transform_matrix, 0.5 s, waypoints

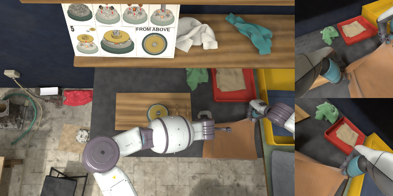R 754 -137 86, -32 -17 -93, 92 18 -35, 0, tips 19 55 153, 33 64 155, 5 65 155. L 651 92 85, -29 -32 -90, -91 -18 36, 0, tips 22 -49 151, 31 -67 154, 6 -64 153. Base. Camera 458 383 1209, 25 5 -97, 19 -98 0
right matrix: -0.229 0.919 -0.321 0.754 0.968 0.181 -0.171 -0.137 -0.099 -0.351 -0.931 0.086; gripper: 0.000; thumb: 0.019 0.055 0.153; index: 0.033 0.064 0.155; middle: 0.005 0.065 0.155
left matrix: 0.280 -0.915 -0.291 0.651 -0.930 -0.182 -0.320 0.092 0.240 0.360 -0.901 0.085; gripper: 0.000; thumb: 0.022 -0.049 0.151; index: 0.031 -0.067 0.154; middle: 0.006 -0.064 0.153
base: 0.000 0.000 0.000

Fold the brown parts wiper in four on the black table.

right matrix: -0.228 0.920 -0.317 0.760 0.968 0.181 -0.171 -0.136 -0.100 -0.346 -0.933 0.081; thumb: 0.023 0.078 0.144; index: 0.029 0.047 0.148; middle: 0.007 0.057 0.151
left matrix: 0.276 -0.921 -0.276 0.657 -0.930 -0.184 -0.317 0.093 0.241 0.344 -0.907 0.083; thumb: 0.024 -0.065 0.146; index: 0.030 -0.055 0.149; middle: 0.006 -0.061 0.151
